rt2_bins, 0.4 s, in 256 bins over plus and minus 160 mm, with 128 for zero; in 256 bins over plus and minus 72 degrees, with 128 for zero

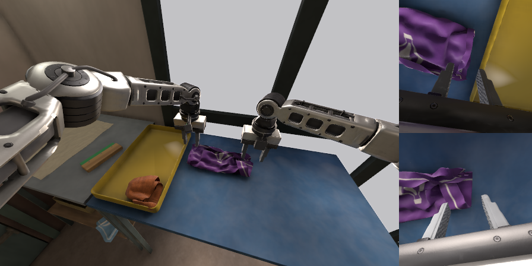R 476 -197 83, 0 1 -100, -25 -97 -1, 55. L 554 34 84, 0 0 -100, 23 97 0, 40. Base. Head 0 39. Camera 126 0 478, 78 0 -63, 0 -100 0

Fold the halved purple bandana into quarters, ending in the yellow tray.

0 127 128 104 130 127 124 129 130 129 104 127 129 128 163 128 128 128 128 128
